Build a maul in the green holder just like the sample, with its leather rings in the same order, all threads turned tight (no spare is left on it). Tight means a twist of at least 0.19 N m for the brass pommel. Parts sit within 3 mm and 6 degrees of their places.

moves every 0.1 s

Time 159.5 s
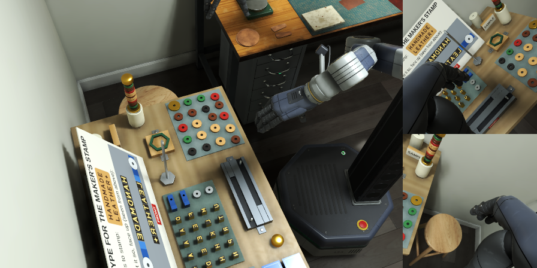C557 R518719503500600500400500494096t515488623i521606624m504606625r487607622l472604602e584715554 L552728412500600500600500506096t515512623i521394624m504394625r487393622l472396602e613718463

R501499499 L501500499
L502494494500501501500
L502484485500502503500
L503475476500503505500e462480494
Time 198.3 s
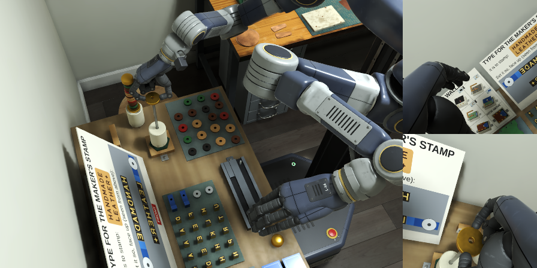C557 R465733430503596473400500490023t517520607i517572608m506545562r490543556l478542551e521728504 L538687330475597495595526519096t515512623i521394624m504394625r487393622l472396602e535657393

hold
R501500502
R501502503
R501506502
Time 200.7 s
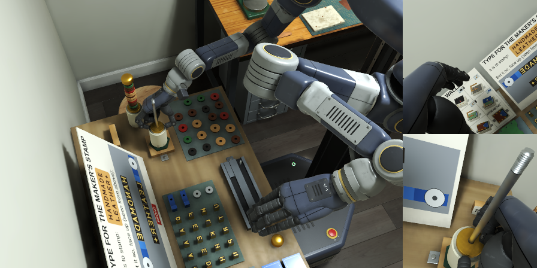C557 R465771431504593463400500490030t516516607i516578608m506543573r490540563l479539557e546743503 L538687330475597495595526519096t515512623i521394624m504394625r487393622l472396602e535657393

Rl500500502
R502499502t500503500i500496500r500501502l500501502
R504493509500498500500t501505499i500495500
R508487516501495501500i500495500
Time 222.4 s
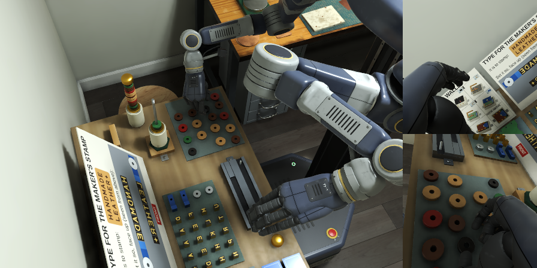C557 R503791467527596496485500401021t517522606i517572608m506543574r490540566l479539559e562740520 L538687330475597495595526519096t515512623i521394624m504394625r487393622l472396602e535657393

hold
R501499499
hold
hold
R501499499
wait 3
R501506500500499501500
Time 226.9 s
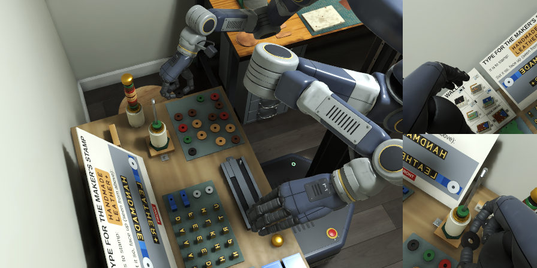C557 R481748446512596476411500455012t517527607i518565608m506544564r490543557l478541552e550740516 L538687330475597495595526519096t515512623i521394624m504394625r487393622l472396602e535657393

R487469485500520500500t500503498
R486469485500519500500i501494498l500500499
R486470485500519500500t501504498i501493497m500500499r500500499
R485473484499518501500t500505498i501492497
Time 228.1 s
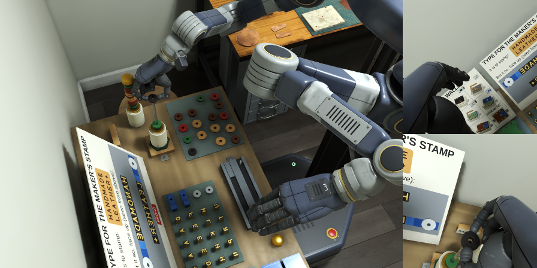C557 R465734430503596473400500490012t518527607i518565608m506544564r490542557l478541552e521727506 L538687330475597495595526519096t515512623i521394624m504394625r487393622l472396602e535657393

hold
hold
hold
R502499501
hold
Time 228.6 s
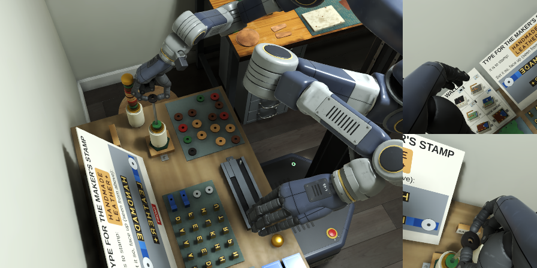C557 R465734430503596473400500490012t518527607i518565608m506544565r490542557l479541552e521727506 L538687330475597495595526519096t515512623i521394624m504394625r487393622l472396602e535657393

hold
hold
R500501501
R500503501
R501505501
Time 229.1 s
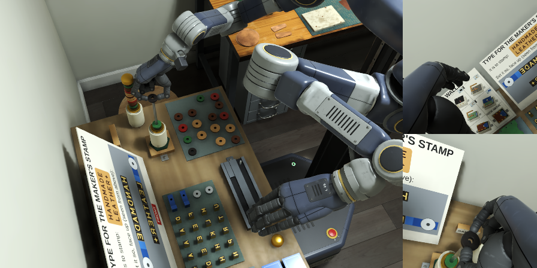C557 R464734431503596473400500490012t518527607i518565608m506544565r490542557l479541552e521727507 L538687330475597495595526519096t515512623i521394624m504394625r487393622l472396602e535657393

R502509501
R502515500497500500500
R501521500494500500500
R501529501493501500500e526517502
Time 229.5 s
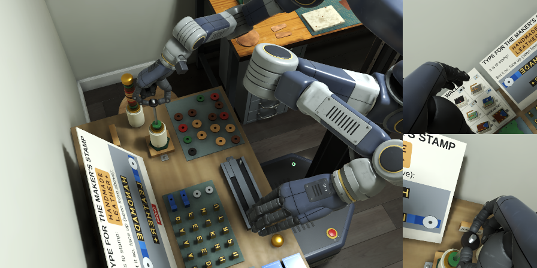C557 R465741431503595469400500490012t518527607i518565608m506544565r490542557l479541552e527732507 L538687330475597495595526519096t515512623i521394624m504394625r487393622l472396602e535657393

R501536501494501500500
R501540501497500500500
R501540500t499502498
R501534500r500500501
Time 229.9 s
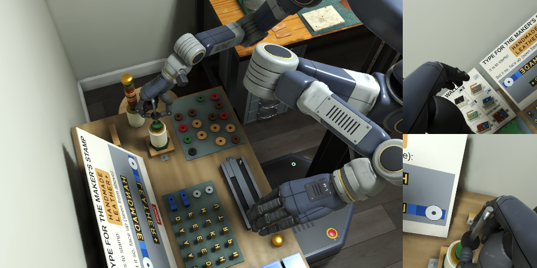C557 R465758431503593464400500490012t518527607i518565608m506544565r490542557l479541552e539739506 L538687330475597495595526519096t515512623i521394624m504394625r487393622l472396602e535657393

R501526500t499502499i500496499
R501514500t500501500i500499500r500500499
Rt500499500i500501500r500500499
R501499501t500497500i500502499
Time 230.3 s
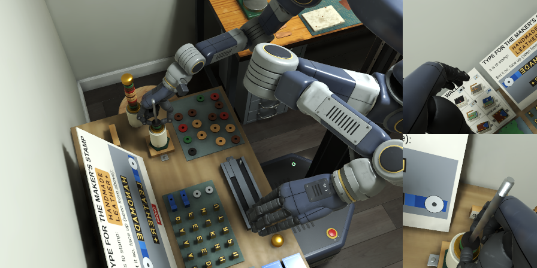C557 R464765431503593464400500490013t517527607i517566609m506544565r490542557l479541552e543741505 L538687330475597495595526519096t515512623i521394624m504394625r487393622l472396602e535657393

Rt500496501i500503499
Rt500495501i500504500
Rt499497500i499505500m500499504r500499504l500498502
Rm500500506l500498503
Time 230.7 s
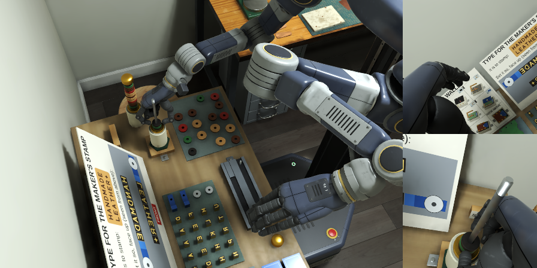C557 R465765431503593464400500491020t517522607i517571608m506544566r490542558l479541553e543742505 L538687330475597495595526519096t515512623i521394624m504394625r487393622l472396602e535657393

Rm500500506l501498503
Rm500500505r500500502l501498503
Rr500500502
Rm500500502r500500502l500500502
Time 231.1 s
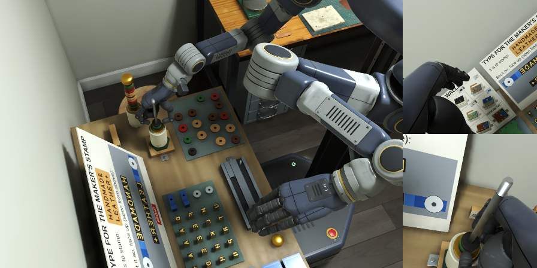C557 R465765431503593464400500491021t516521607i516573608m506543573r490541563l479538557e543742505 L538687330475597495595526519096t515512623i521394624m504394625r487393622l472396602e535657393

Rr500500502
Rm500500501r500500502
Rr500500502l500500501
R502498501t500499500i500501500l500500501
R502493507500497500500r500499501e498497507
R504487514500494500500r500499501l500501501e498495512
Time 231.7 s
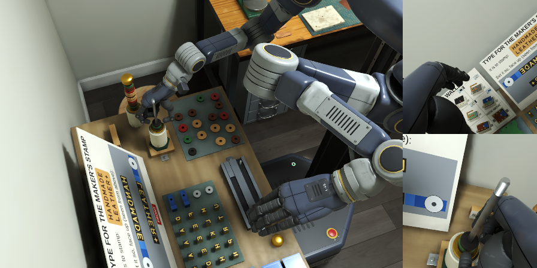C557 R465764432504593464401500489022t516521607i516573608m506543574r490541565l479538559e543741506 L538687330475597495595526519096t515512623i521394624m504394625r487393622l472396602e535657393

R507482518501489501500e499494516
R511484518502485501500
R512497518502483501500
R512513518502483501500
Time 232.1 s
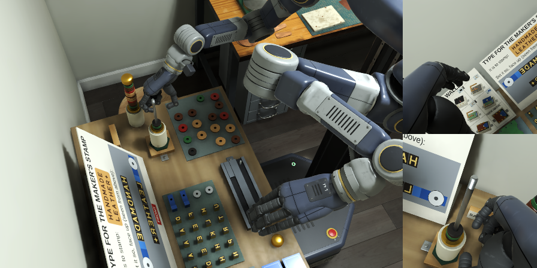C557 R468759440509594467405499469023t516521607i516574608m506543574r490540566l478539559e545739513 L538687330475597495595526519096t515512623i521394624m504394625r487393622l472396602e535657393

R512525518502483501500
R512532518502482501500
R512536519502482500500
R512536519502482501500e508498508
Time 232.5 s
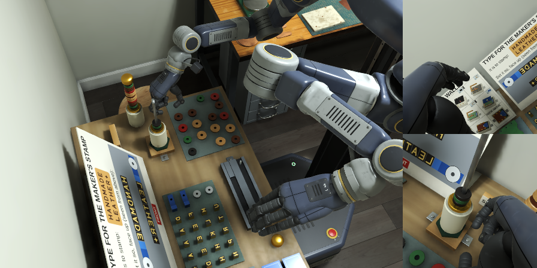C557 R473772448516595473416499445023t516521607i516574608m506543574r490540566l478539559e552740515 L538687330475597495595526519096t515512623i521394624m504394625r487393622l472396602e535657393

R512535518502482501500e505497508
R511535518502483501500e502497506
R510531516502485501500e500497505
R509524513502488501500
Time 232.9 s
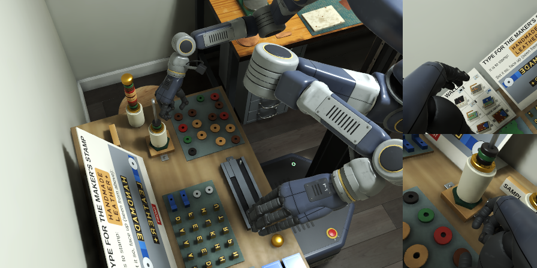C557 R478788456521596480433499426023t516521607i516574608m506543574r490540566l478539559e554739518 L538687330475597495595526519096t515512623i521394624m504394625r487393622l472396602e535657393

R506514507501493501500
hold
hold
hold
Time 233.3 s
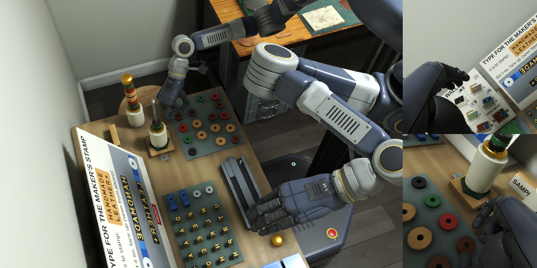C557 R479791458521596482437499422023t516521607i516574608m506543574r490540566l478539559e554739518 L538687330475597495595526519096t515512623i521394624m504394625r487393622l472396602e535657393

R501505500
R502511500500499500500
R502513500
R501512500
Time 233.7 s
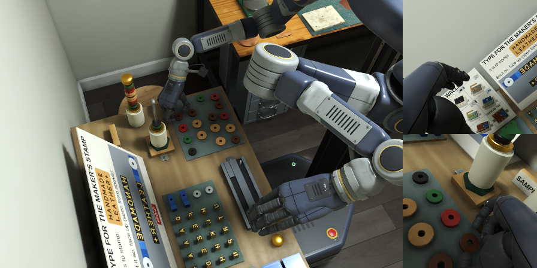C557 R479795458521596483438500422023t516521607i516574608m506543574r490540566l478539559e554740517 L538687330475597495595526519096t515512623i521394624m504394625r487393622l472396602e535657393

R501507500
hold
Rt500504500i500496500
Rt501505500i501495500
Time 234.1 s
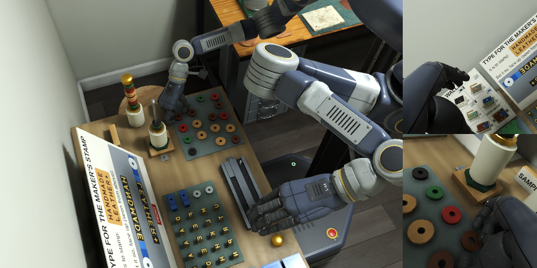C557 R479797458521596483438500422022t517521606i516573608m506543574r490540566l478539559e554740517 L538687330475597495595526519096t515512623i521394624m504394625r487393622l472396602e535657393

Ri501495500
Ri501495500
Ri500495500
Rt499498500i500499500
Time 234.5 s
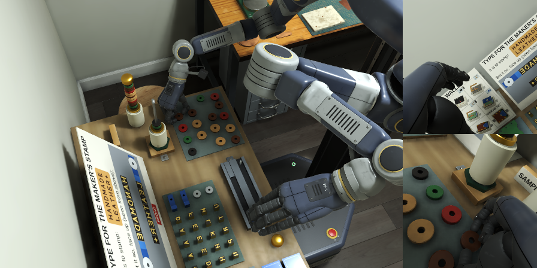C557 R479797458521596483438500422015t518524606i517567608m506543574r490540566l478539559e554740517 L538687330475597495595526519096t515512623i521394624m504394625r487393622l472396602e535657393

Rt499501499i500498498m500500499r500500499l501500499
Rt500504498i501495497m500500497r500500497l501500497
Rt500507498i501494497
Rm500500497r500500497l501500497
